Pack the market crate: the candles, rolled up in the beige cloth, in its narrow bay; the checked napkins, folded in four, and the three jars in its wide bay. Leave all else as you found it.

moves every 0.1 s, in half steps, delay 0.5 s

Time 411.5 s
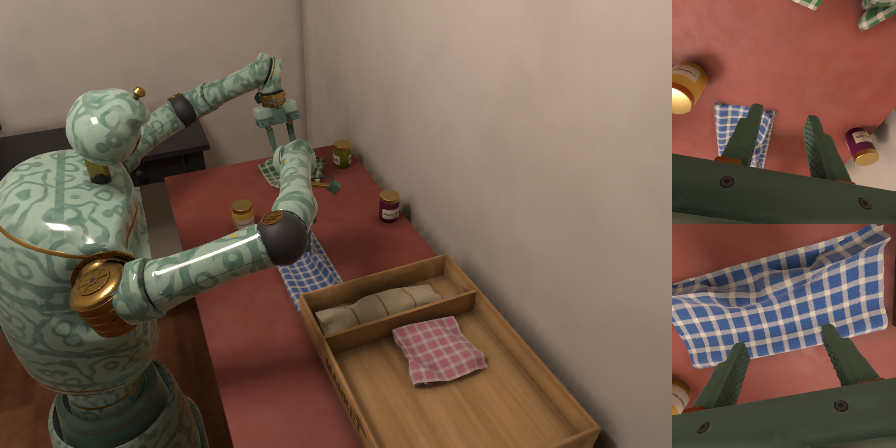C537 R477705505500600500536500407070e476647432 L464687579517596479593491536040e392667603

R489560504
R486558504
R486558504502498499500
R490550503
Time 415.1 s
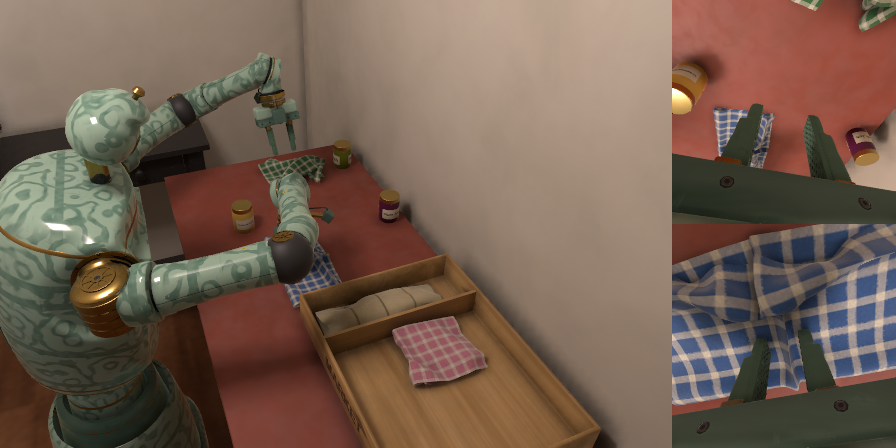C537 R474726507500600501537501407025e478659435 L464687578517596479593491536040e392667603

R499506498499500498497
hold
R499506498500500500497
hold
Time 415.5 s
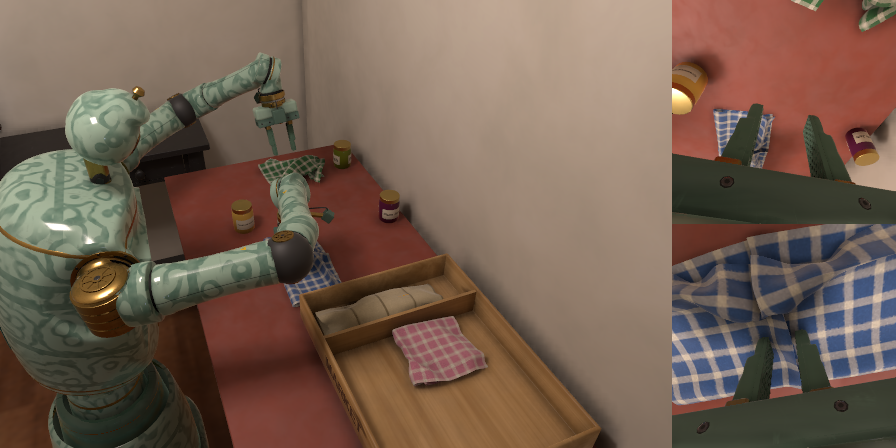C537 R474726507500600501538500407020e478659435 L464687579517596479593491536040e392667603

R501506497498500501497
hold
R499506498499500498497
hold
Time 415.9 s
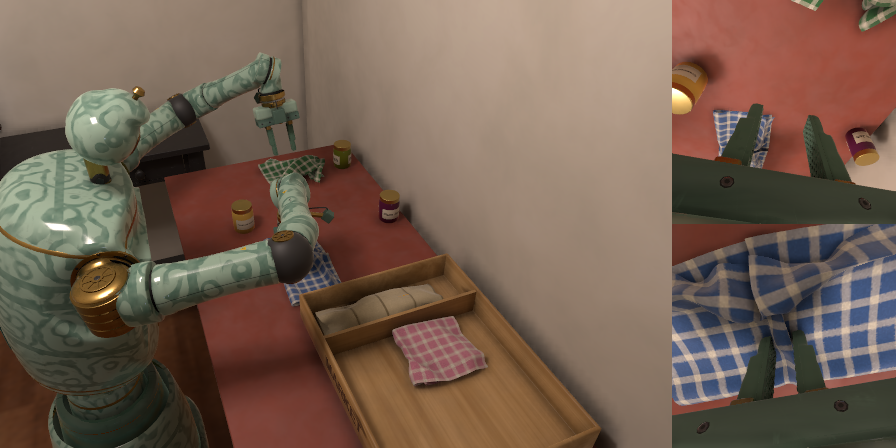C537 R474726507500600501538501407015e478659435 L464687579517596479593491536040e392667603

hold
hold
hold
hold
